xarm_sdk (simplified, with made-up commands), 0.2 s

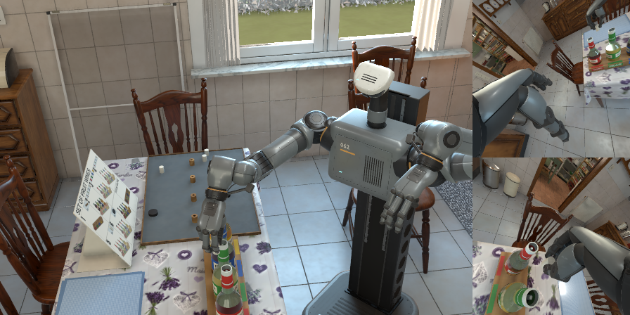R 742 -112 312, -1 -1 -100, 94 34 -1, 12, tips 16 31 123, 25 58 125, 6 59 125, -14 43 56. L 461 299 458, 1 -1 -100, -99 17 -1, 96, tips 17 13 122, 29 -106 123, 6 -107 125, -18 -107 121. Base. Camera 1533 725 1321, -62 -58 -53, -66 75 -4
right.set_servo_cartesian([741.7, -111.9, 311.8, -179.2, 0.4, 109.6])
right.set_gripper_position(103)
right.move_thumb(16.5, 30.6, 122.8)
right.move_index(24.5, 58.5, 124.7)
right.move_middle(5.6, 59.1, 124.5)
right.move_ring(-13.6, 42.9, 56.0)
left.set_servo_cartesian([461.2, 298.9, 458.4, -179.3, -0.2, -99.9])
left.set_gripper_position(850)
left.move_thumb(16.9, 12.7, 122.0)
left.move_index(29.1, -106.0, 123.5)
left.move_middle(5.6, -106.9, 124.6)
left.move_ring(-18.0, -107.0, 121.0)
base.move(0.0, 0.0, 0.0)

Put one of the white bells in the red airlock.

right.set_servo_cartesian([753.0, -71.1, 306.7, -179.9, 0.0, 111.2])
right.set_gripper_position(0)
right.move_thumb(18.6, 45.7, 118.0)
right.move_index(23.5, 49.8, 121.6)
right.move_middle(5.6, 51.7, 121.2)
right.move_ring(-13.5, 43.0, 55.9)
left.set_servo_cartesian([460.9, 298.3, 458.7, -179.3, -0.3, -99.9])
base.move(0.1, -0.2, 0.0)
